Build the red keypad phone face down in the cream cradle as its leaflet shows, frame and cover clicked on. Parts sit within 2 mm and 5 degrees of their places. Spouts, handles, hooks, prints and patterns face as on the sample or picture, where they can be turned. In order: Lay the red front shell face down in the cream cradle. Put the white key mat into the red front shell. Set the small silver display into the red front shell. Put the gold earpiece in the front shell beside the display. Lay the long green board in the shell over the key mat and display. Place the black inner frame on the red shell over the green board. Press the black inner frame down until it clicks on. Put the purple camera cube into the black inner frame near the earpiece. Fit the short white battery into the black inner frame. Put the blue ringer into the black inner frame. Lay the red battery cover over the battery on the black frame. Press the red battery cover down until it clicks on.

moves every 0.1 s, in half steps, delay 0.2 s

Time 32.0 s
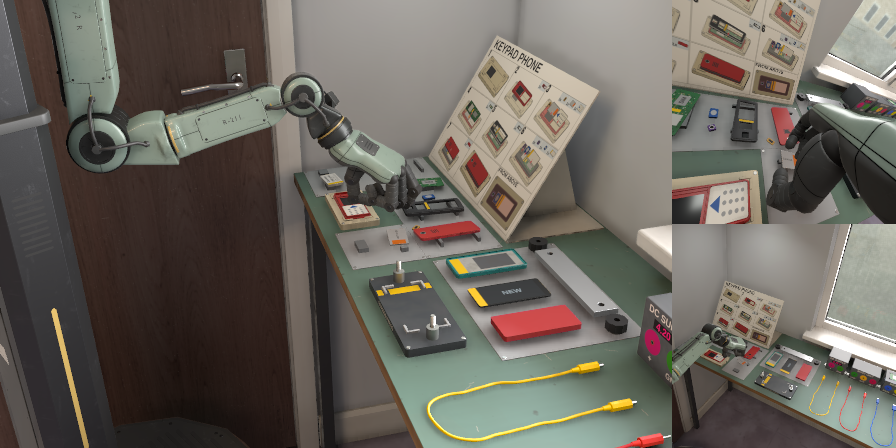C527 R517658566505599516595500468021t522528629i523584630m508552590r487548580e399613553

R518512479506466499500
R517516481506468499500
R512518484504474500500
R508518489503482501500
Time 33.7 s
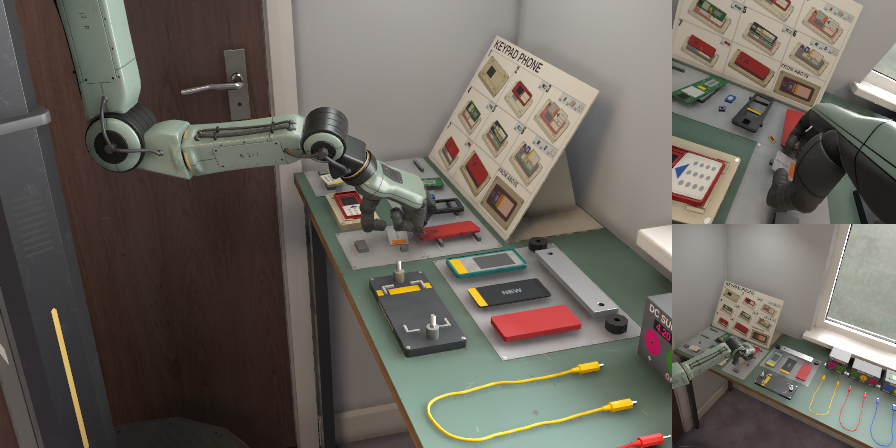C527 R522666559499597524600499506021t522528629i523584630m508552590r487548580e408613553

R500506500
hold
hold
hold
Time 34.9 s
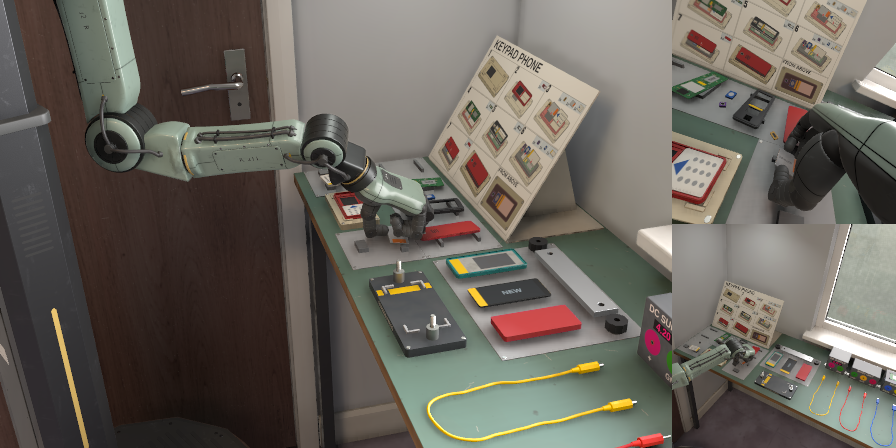C527 R522668559499597524600499506013t522533629i523578631m508552590r487548580e408613553

Ri500495500
Ri500495500
Ri500495500
R498502501i501495500
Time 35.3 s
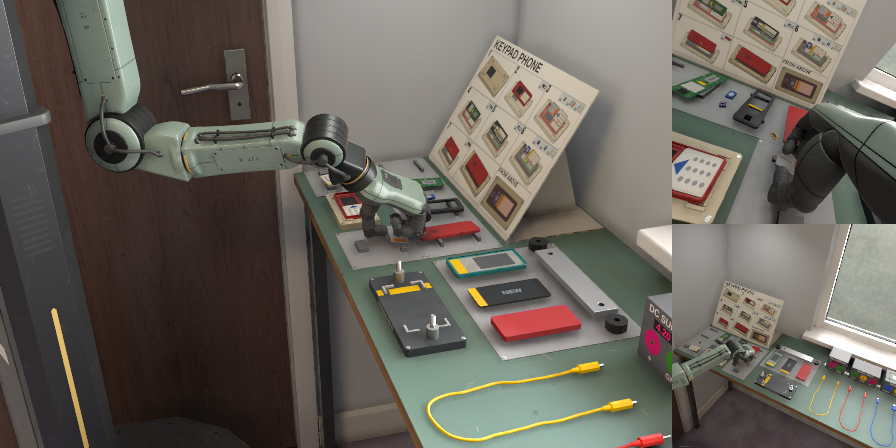C527 R522669559499597524600499506012t522531629i524572631m508552590r487548580e407613553

Ri501495500
Ri500495500
Rt500502499i500499499
Rt500504499i500499499m500500496r500500497
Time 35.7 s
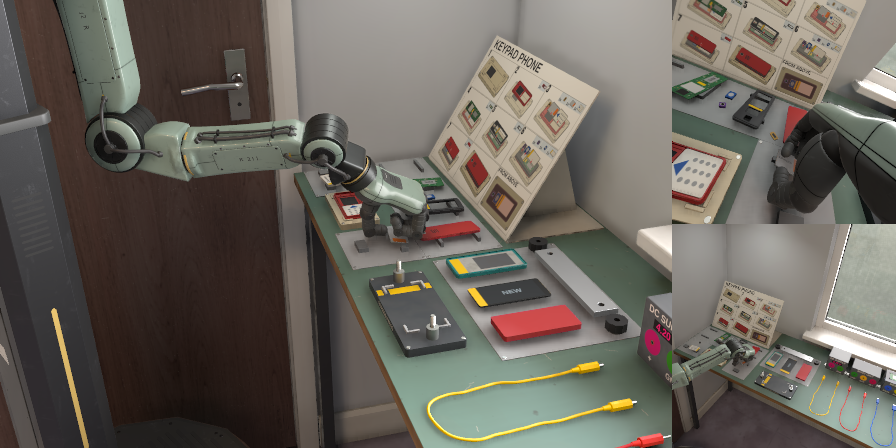C527 R522668559500597524600499506010t522530629i525567631m508552590r487548580e408613553

Rt500504499i500499499r500500496
Ri500499500m500500496
Rt500502500i500499500m500500496r500500497
Rt500502500m500500496r500500497
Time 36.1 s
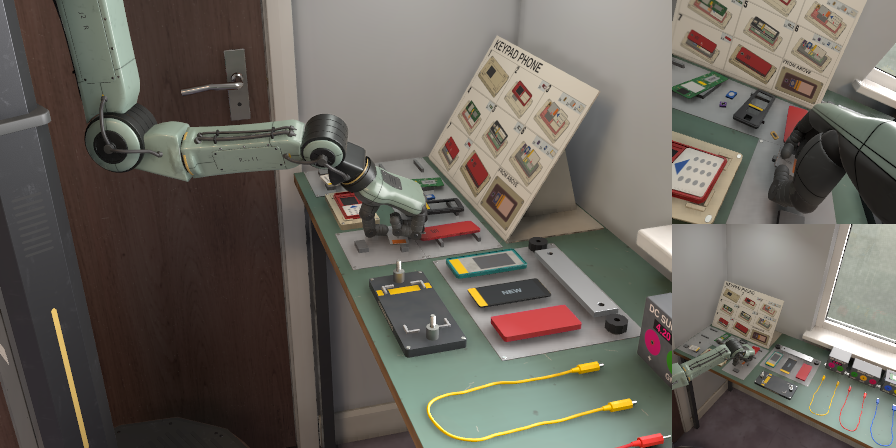C527 R522669560499597524600499506005t522533628i525563629m508553586r487548577e407614554

Rm500500496r500500497
Rt500502499i500499500r500501497
hold
Rr500501499
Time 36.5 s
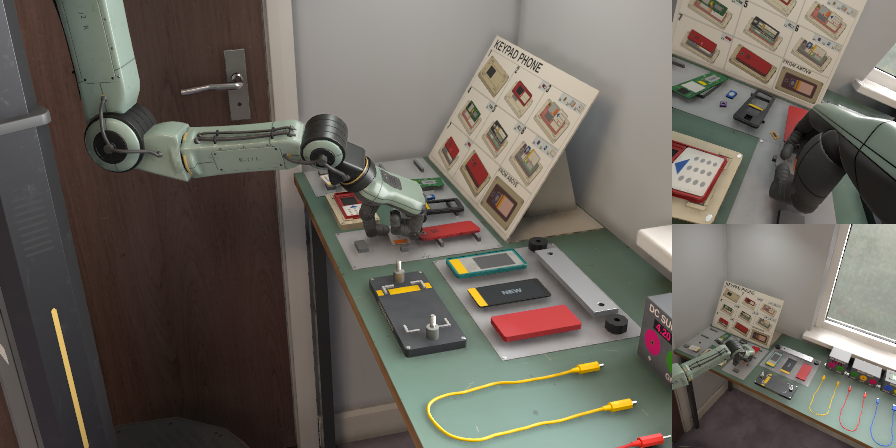C527 R522669560499597524600499506003t522535628i525562629m508553582r487549573e407614554

Rt500501500i500499501
R500498500i500501501
R499496498t500497501i498510502m500500503r500500503
R499496498t500493502i497520502m500500506r500499507
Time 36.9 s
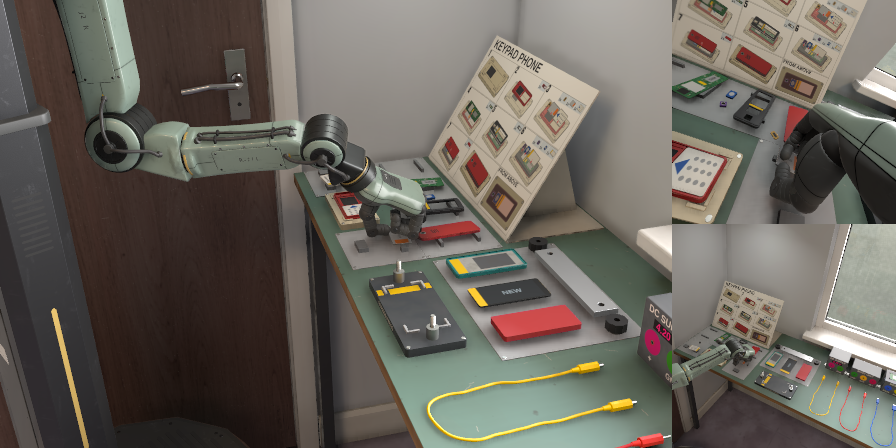C527 R522669560499597524600499506001t522536628i526561629m508553581r487550571e407613554

R502496499t500492502i497520501
R502496499t500495500m500501504r500499505
Rm500500504
hold
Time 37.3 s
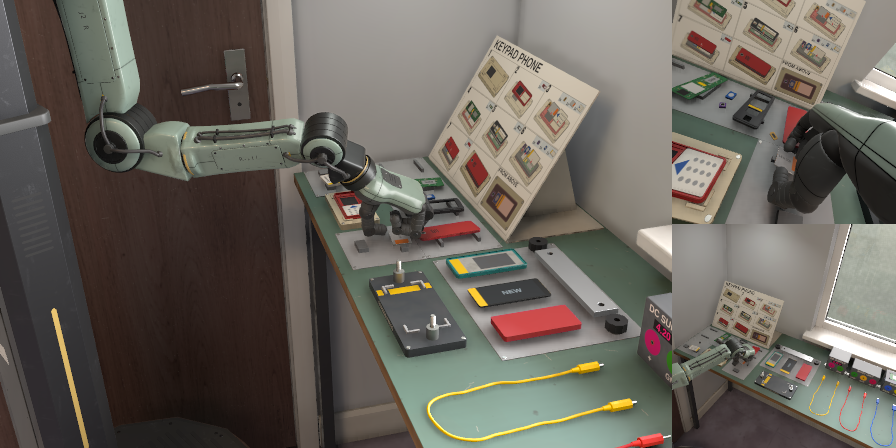C527 R522668559499597524600499506018t522529630i523581631m508553586r487549578e407614554

hold
R501500502499494498500
R502500504501488497500
R505500504500484496500
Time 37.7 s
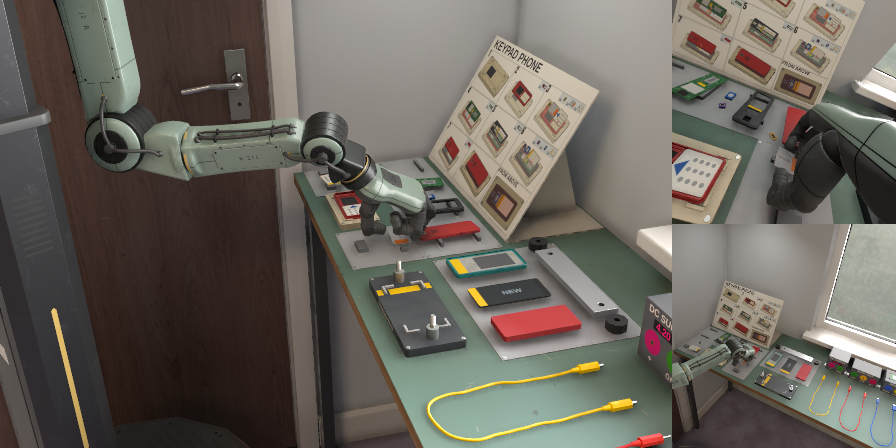C527 R522668559499597523600499507020t522529629i522584631m508552590r487548580e407613553

R504502503500484496500
R503502501501490497500
R501502502
R499504503500498500500
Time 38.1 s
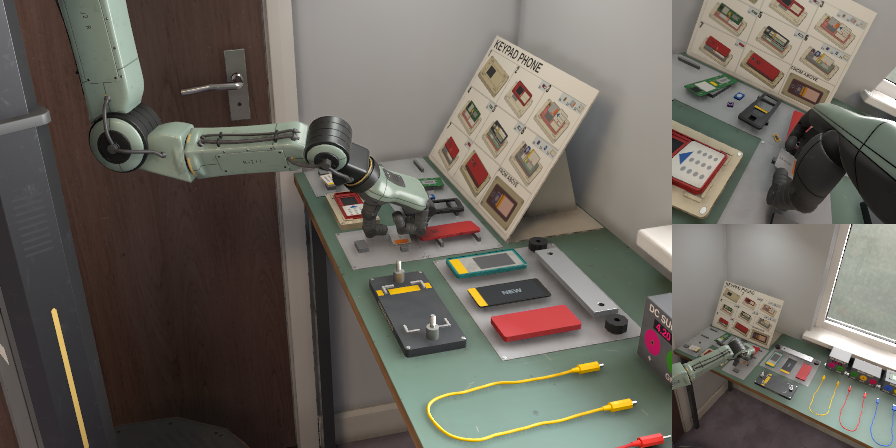C527 R523668560500597523598496518020t522529629i522584631m508552590r487548580e409613553

R499506503
hold
R500502500
hold
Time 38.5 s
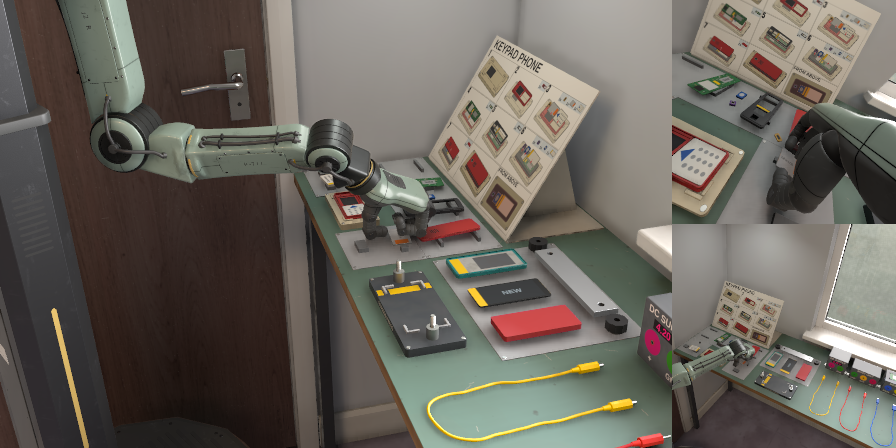C527 R523669560499597523598496519020t522529629i522584631m508552590r487548580e410613553

hold
hold
Rt500503500i500496500
Rt500505500i501494500
hold
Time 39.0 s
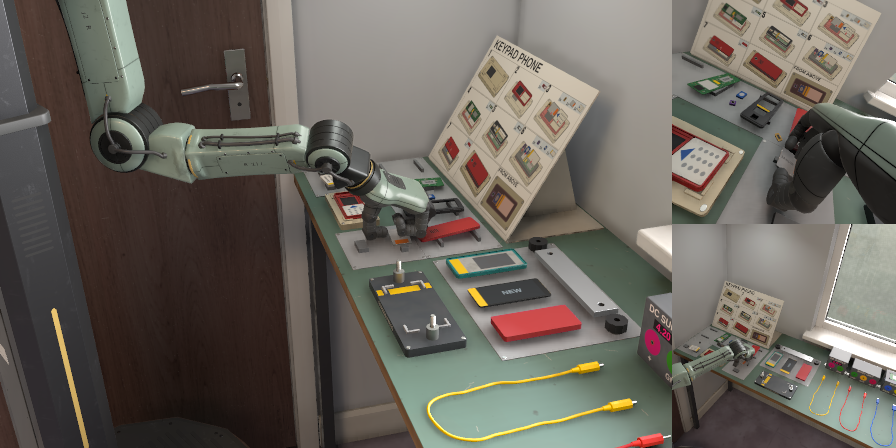C527 R523669560499597523598496519020t522529629i522584631m508552590r487548580e410613553

Rt500501500
Rt500500499i500498498m500500499r500500499
Rt500501499i500497498m500500496r500500497
Rt501502499i501496498r500500496
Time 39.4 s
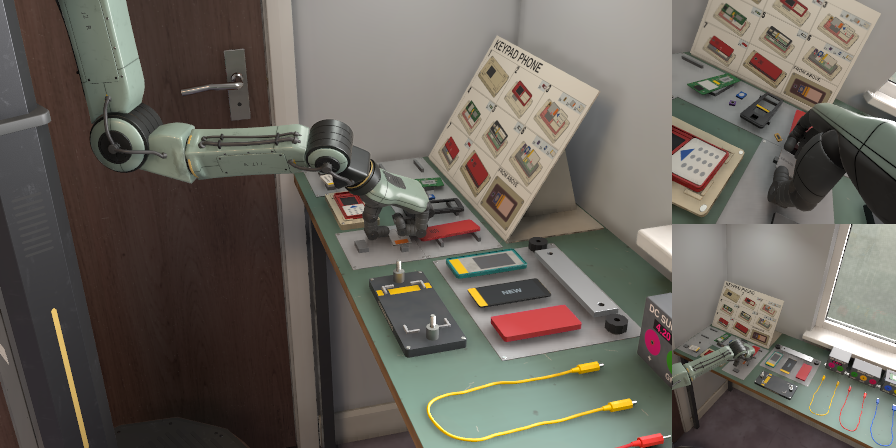C527 R523669560500597523598496519015t522532629i523580631m508552590r487548580e410613553

Rm500500496
Rt500502499m500500496r500500497
Ri500496499m500500496r500500497
Rm500500496r500501497
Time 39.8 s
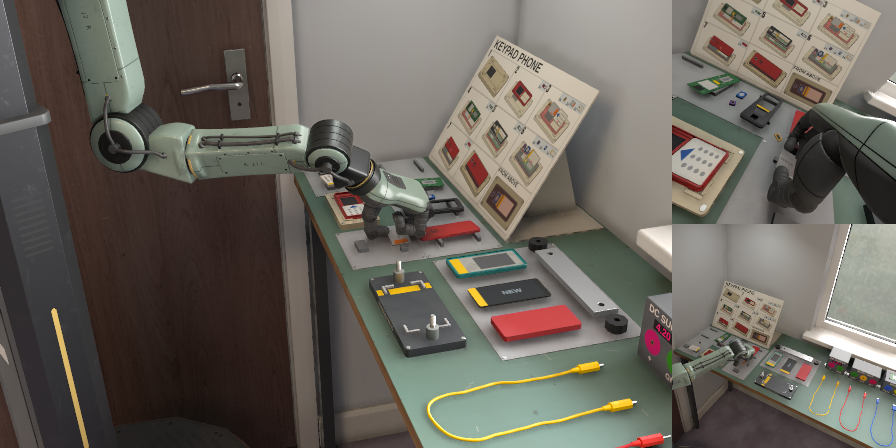C527 R522669560499597523598496519015t523532629i523579630m508553585r487548576e410613553

R500494500
R500484500
R501472502r500501499
R497460504
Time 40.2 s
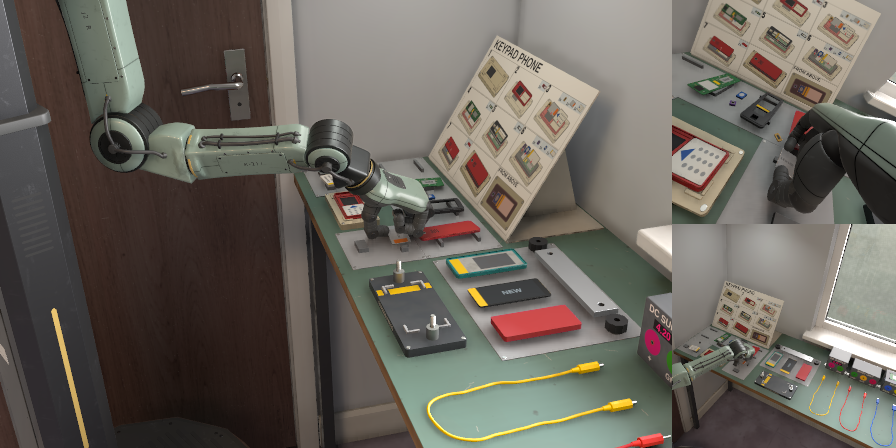C527 R522668560499597523598496519015t523532629i523579631m508553581r487549572e410613553

R492460514497500499500
R482468533494500501500
R468478554491500500500
R457488572488498500500
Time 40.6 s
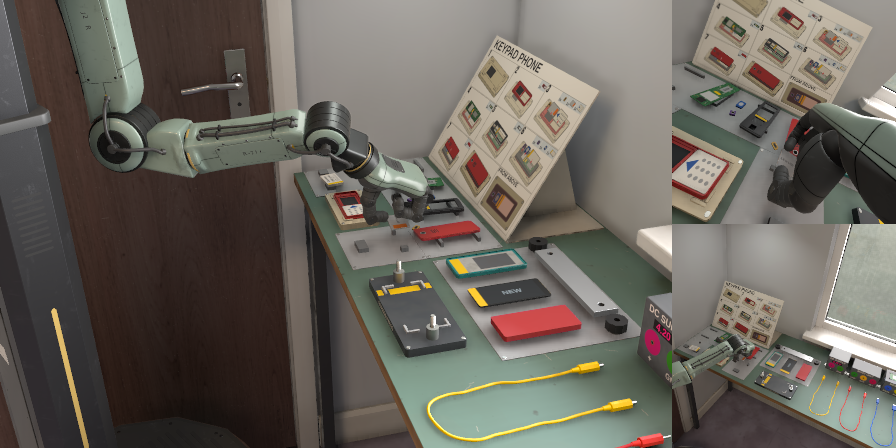C527 R522661562500597522598496519015t523532629i523579631m508553580r487550572e409613553

R453496581488498500500
R453502581487498498500
R454510578487500498500
R455518575488500500500
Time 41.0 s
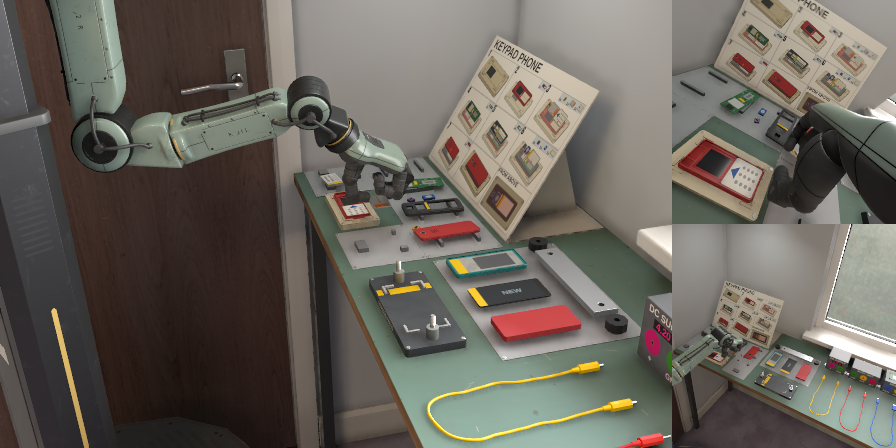C527 R513658576500599514598498520015t523532629i523579631m508553580r487550572e400613554

R461520565491498500500
R471520550493498499500
R480518534
R489512517
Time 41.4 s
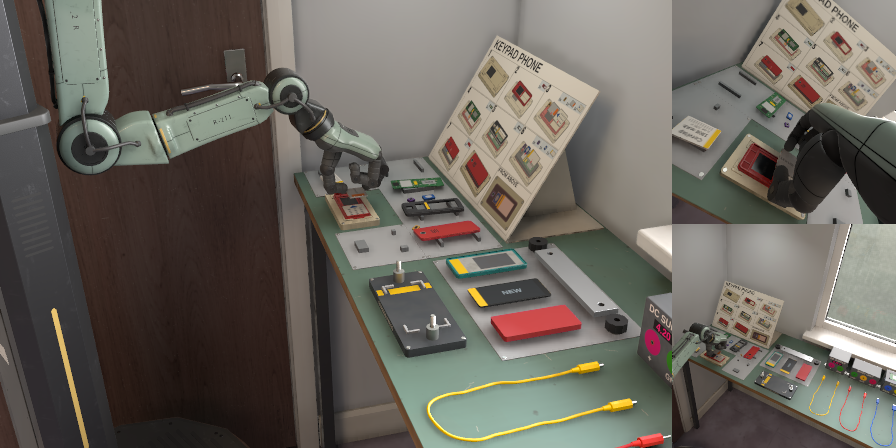C527 R504661592501600504598498520015t523532629i523579631m508553580r487550572e394613550

R497508506500500500500
hold
hold
hold
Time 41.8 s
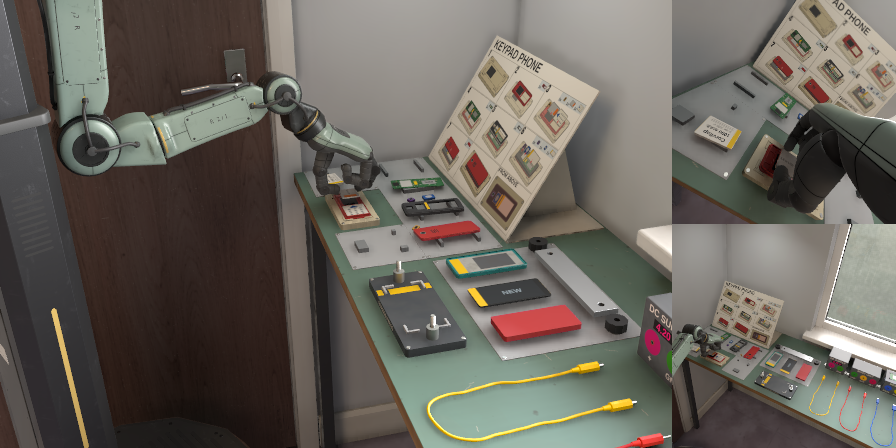C527 R501664596501600502598498521015t523532629i523579631m508553580r487550572e394613549

R501502497501498502500
R501504497504498503500
R500506500505500504500
R500508500504500503500
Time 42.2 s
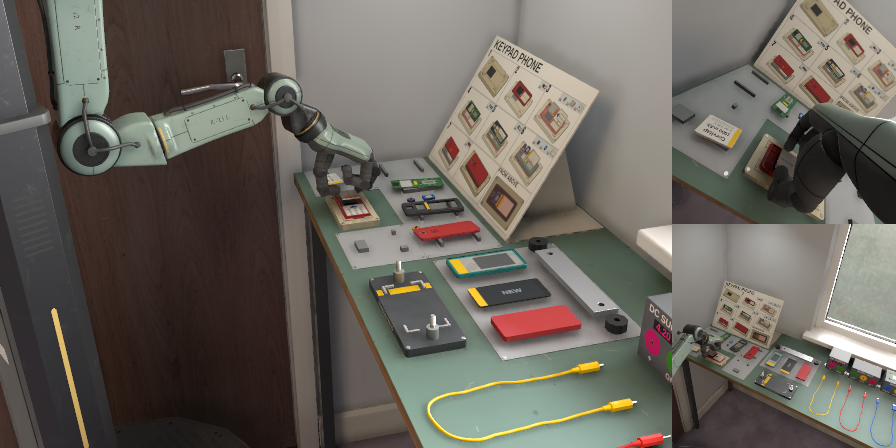C527 R501664596501600503598499521015t523532629i523579631m508553580r487550572e394613549

R502506499503500501500
R502504499503500501500
hold
hold
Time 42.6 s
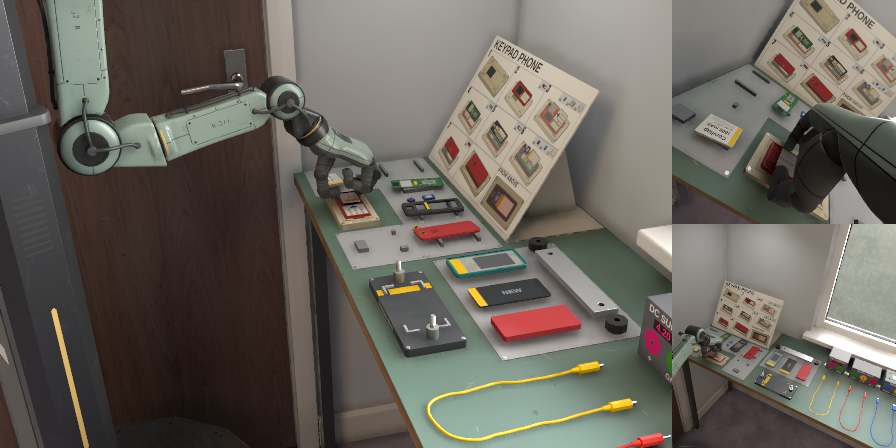C527 R501666596499600505598500521015t523532629i523579631m508553580r487550572e394613549

hold
R498500501
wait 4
Ri500498499
Rt500499500i500499500
Ri500501500
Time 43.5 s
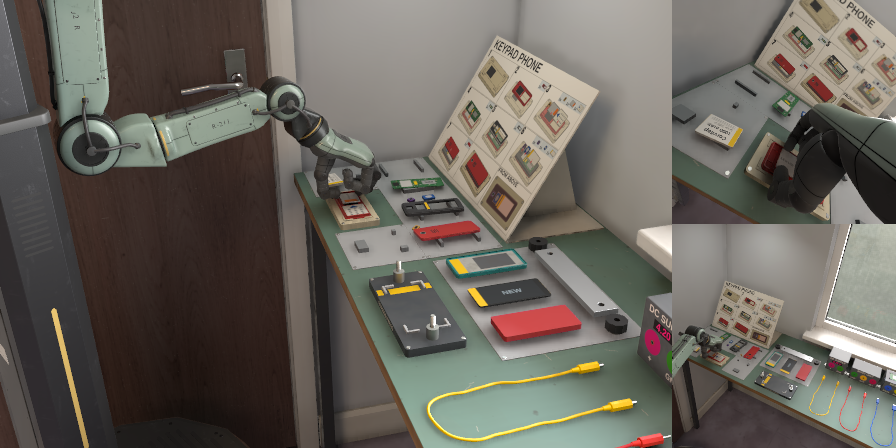C527 R501666596499600506598500521015t523532629i523579631m508553580r487550572e394613549

hold
Rt500499500i500502500
Rt500498500i500504500m500500503r500499503
Rm500500506r500499505
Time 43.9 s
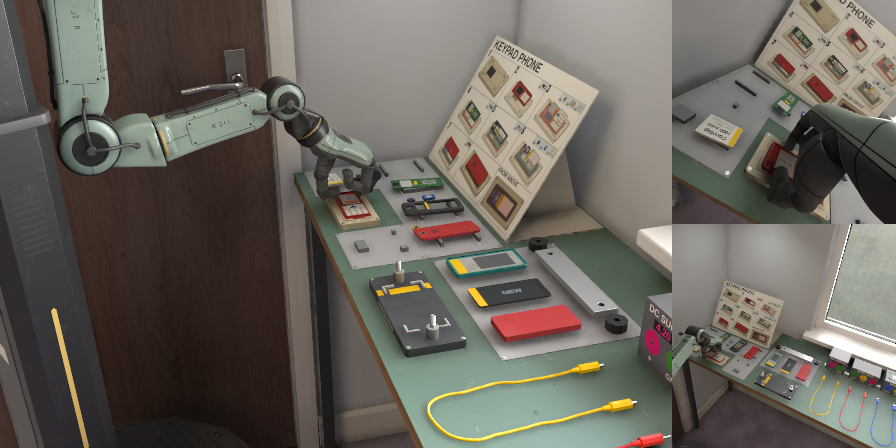C527 R501666596499600506598500521016t523531629i523580631m508553580r487550572e394613549

Rm500500506r500499505
hold
hold
R500490500t500504500i500496500m500500503r500500503
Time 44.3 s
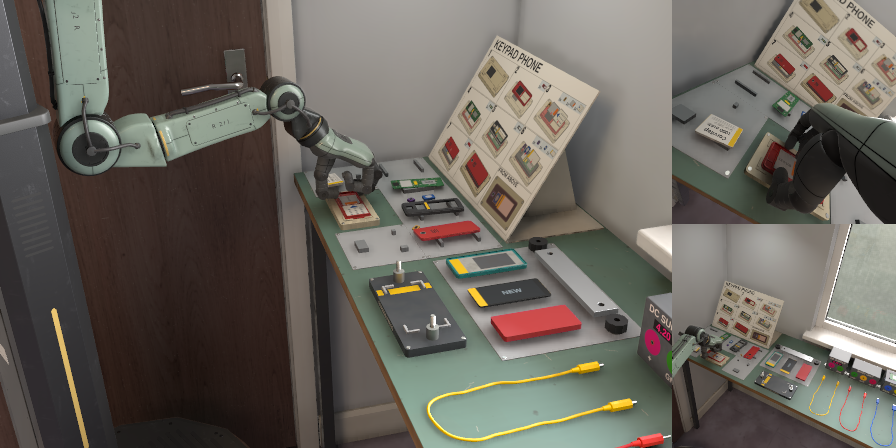C527 R501666596499600506598500521020t523529629i523584631m508552586r487549577e394613549

R500478500t499505500i500495500
R505470497500498500500i500495500
R513468491500494500500i501495500
R528474473498488501500t500501500
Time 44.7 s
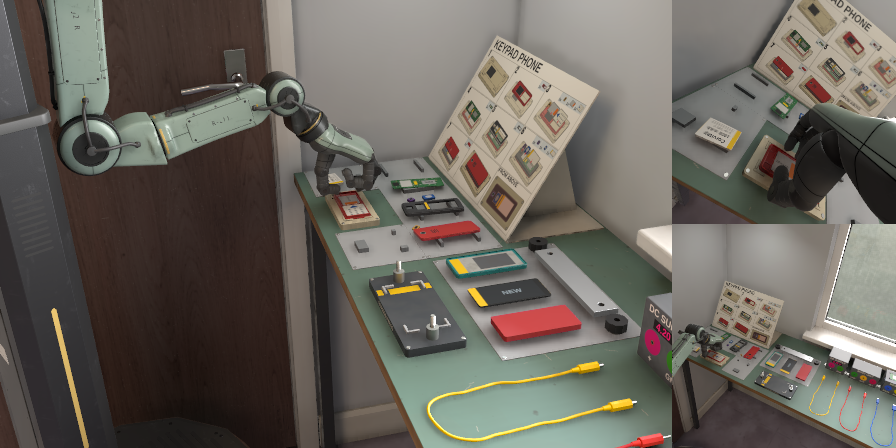C527 R501663596499600506598500522014t522533629i523580631m508552589r487549579e394613549

R546482459497480499500t500502500i500498500
R560492447497474499500t501503500
R568498437496472500500t501500499i500498499m500500499r500500499
R571504434496470497500t500499500i500500499m500500501r500499500
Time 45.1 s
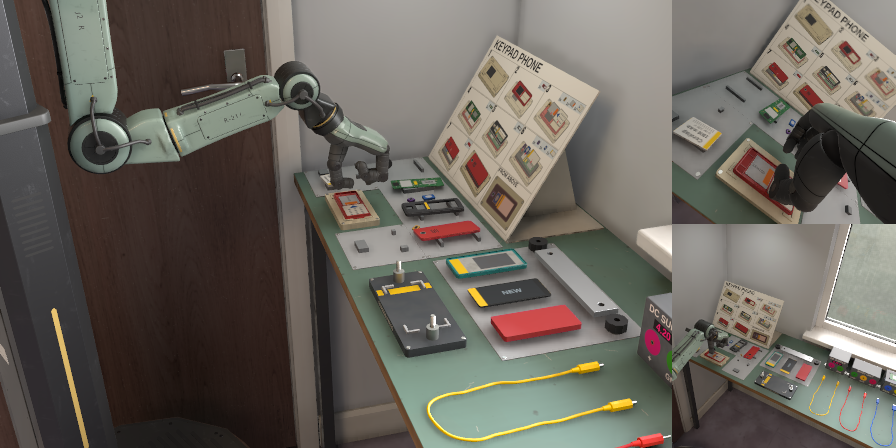C527 R509658589499600505594500533010t522535629i524576631m508552589r487549580e398613552

R569510435496468497500t500499500i500499500
R566516438496470497500t500502499i500498499m500500498r500500498
R562520443496474497500t500503499m500499496r500500496
R548522455496480497500t500501500i500501500m500500501r500500501
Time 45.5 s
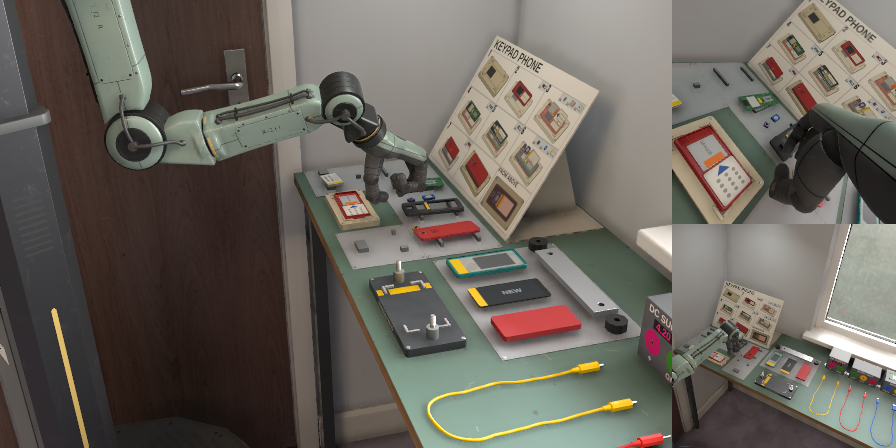C527 R524659575499600502584500554009t522535629i524575630m508552590r487548580e414613554

R534520467496486497500m500500502
R517516481497492499500
R507508492499496498500
R502502499
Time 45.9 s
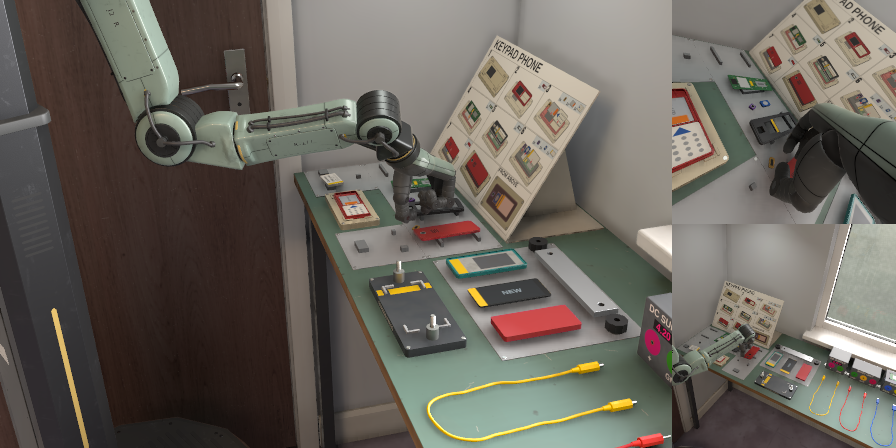C527 R534664566499600500576500566008t522537628i524575630m508552589r487548580e428611551

R500500500500500500500
hold
hold
R497502504
R494504506
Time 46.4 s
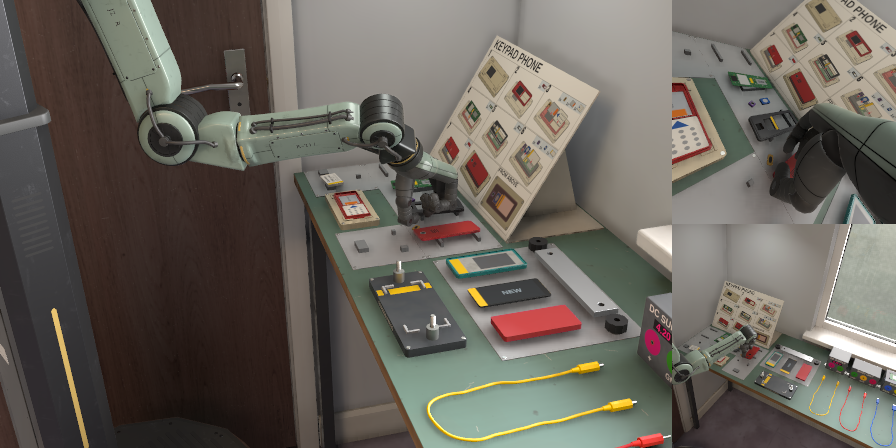C527 R534665565500600500575500566008t522537628i524576630m508552589r487548580e430610551

R491508509
R491512509499498498500
R493512508
R496512505
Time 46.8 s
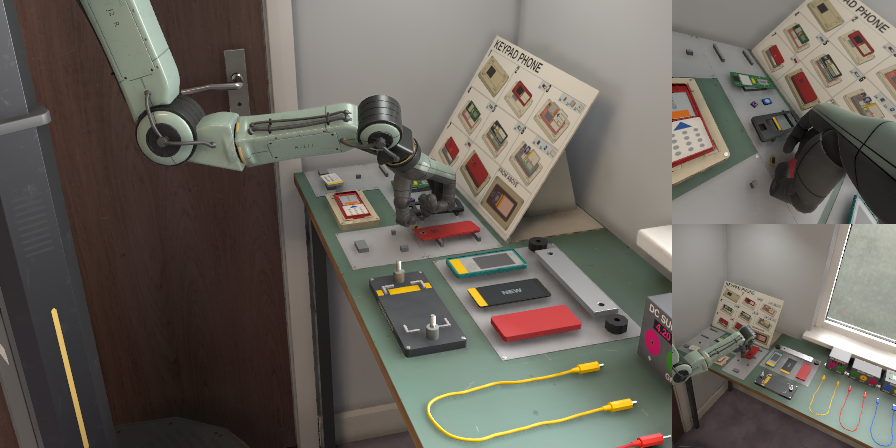C527 R533666566500600500575500566008t522537628i524576630m508552589r487548580e429611551

R498514501
R500514500
R500510500
R500506500
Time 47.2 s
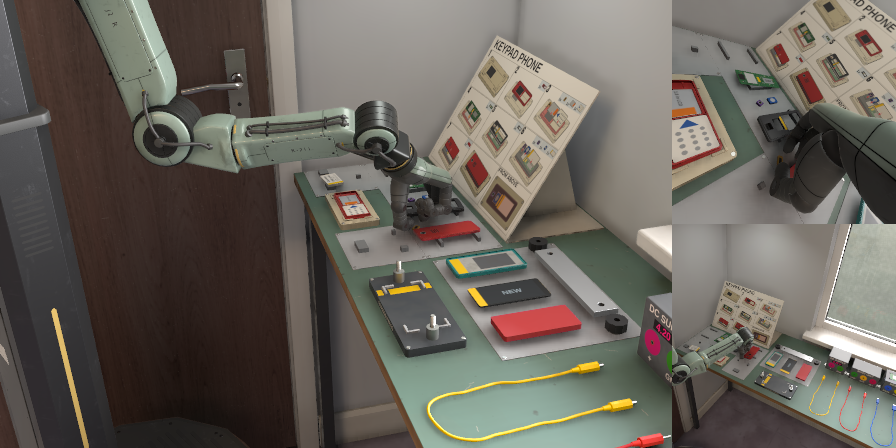C527 R532668567501600500574500567008t522537628i524576630m508552589r487548580e427611552

R500504500
R500504500
hold
hold
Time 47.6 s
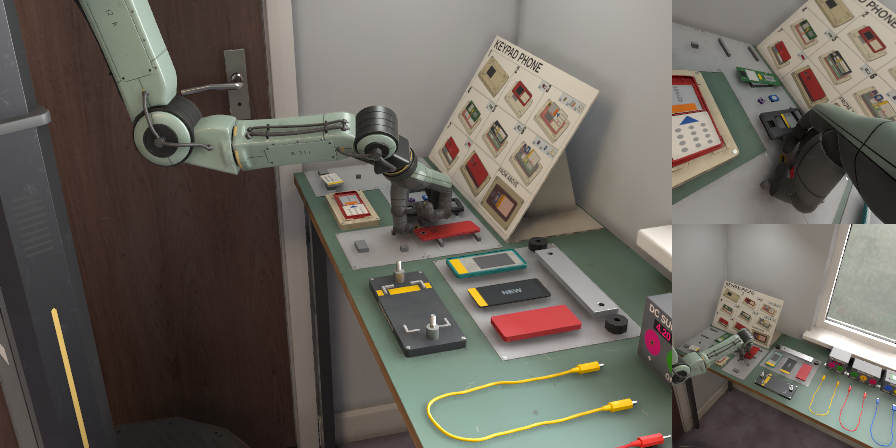C527 R532670567500600500574500567008t522537628i524576630m508552589r487548580e427611552

Rt500501500i500499501
Rt500505500i500496501
hold
Ri501495500
Rt500502500i501495500
Rt500498500i500499500
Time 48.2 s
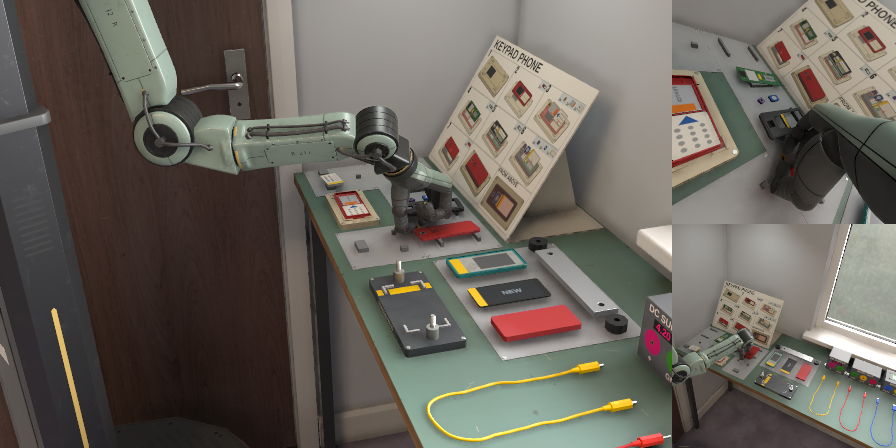C527 R533670568501600500574500567003t522540628i524573631m508552589r487548580e428611552

Rt500500499i500498499m500500497r500500497
Rm500500496r500500496
Rt500503499i500497499
Rm500500496r500500496
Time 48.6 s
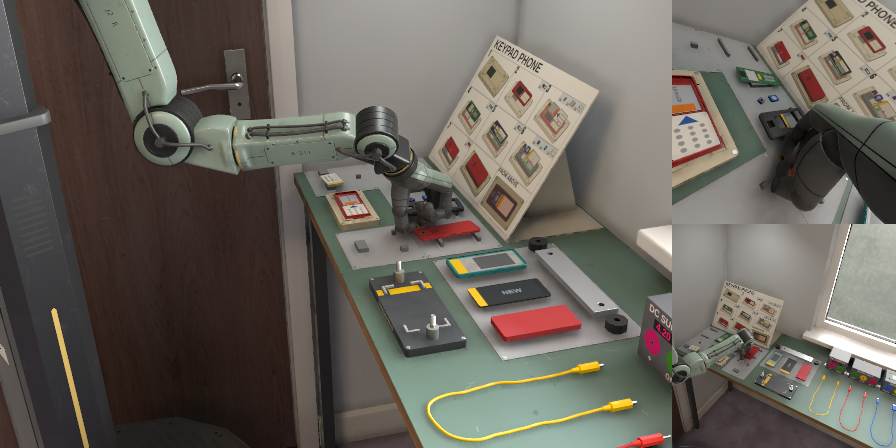C527 R533670568501600500574500567003t522540629i524571631m508552589r487548580e428611552

Rm500500496
Rm500500496r500501497
Rm500501497r500501498
R499500498r500501498
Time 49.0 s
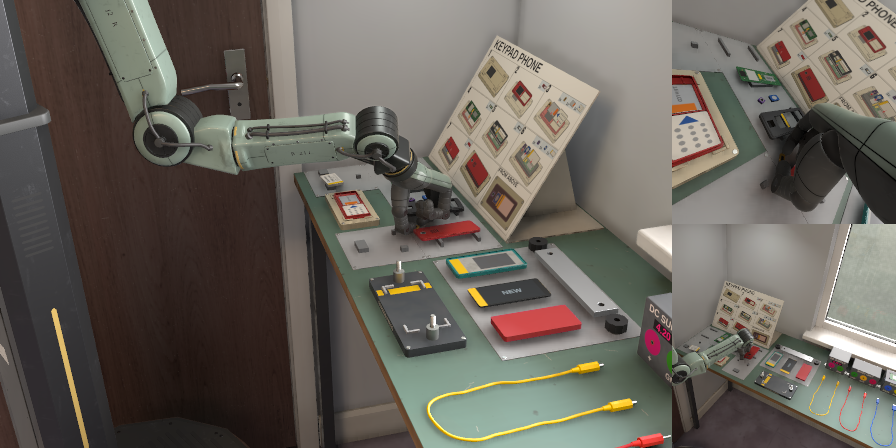C527 R532670567501600500574500567002t522540629i524571630m508552583r487548574e428611552

R497490499
R498476501r500501499
R499462503t500502499m500500501r500501500
R496456505500504500500r500500501
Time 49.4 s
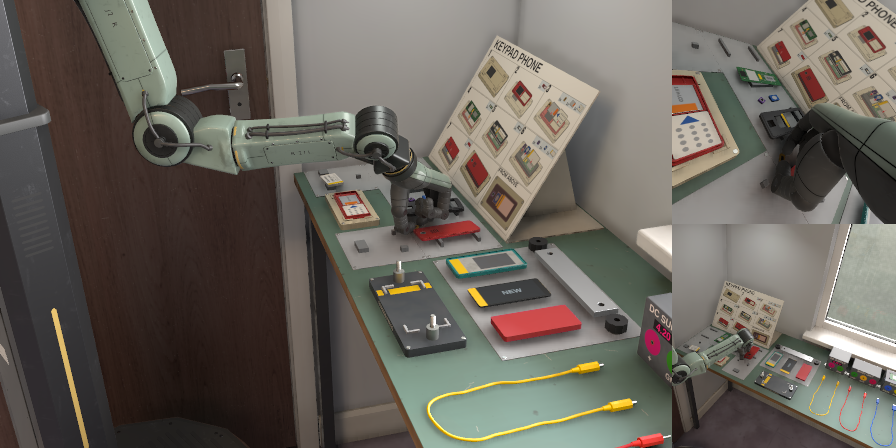C527 R532670567500600500574500567003t522540629i524571631m508553580r487549572e427611552

R487458514500510500500
R477466524501518502500m500500501
R463478536501526502500
R454490546500532500500
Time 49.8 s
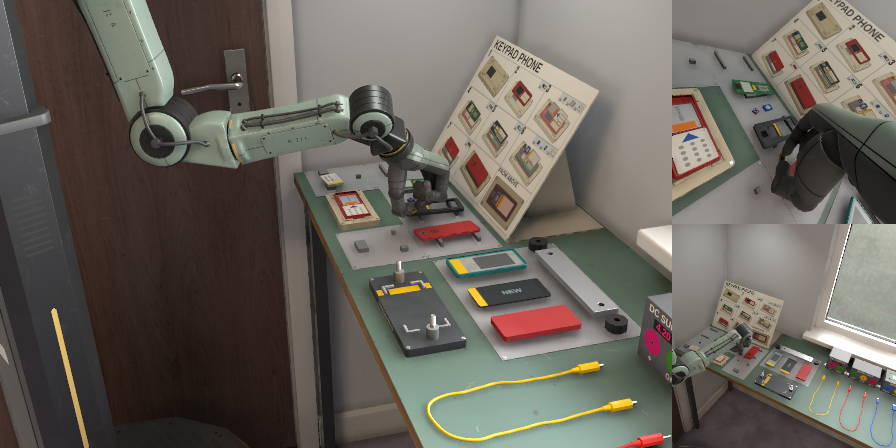C527 R531662568501600500576500565003t522540629i524571631m508553581r487550572e425612552

R452496549500536500500
R452498549500536500500
R454500548500536500500t501503499i501497499
R454502548500536500500m500500499r500500499
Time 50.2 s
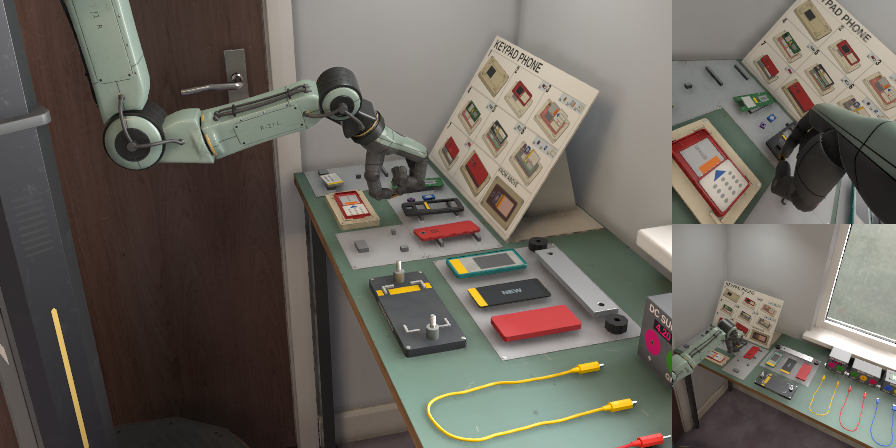C527 R523658577500600500588500548003t522540629i524571631m508553582r487550572e412613554

R452504549500534500500
R452508549500534500500t500503499
R454516546500534500500
R459520541502532499500
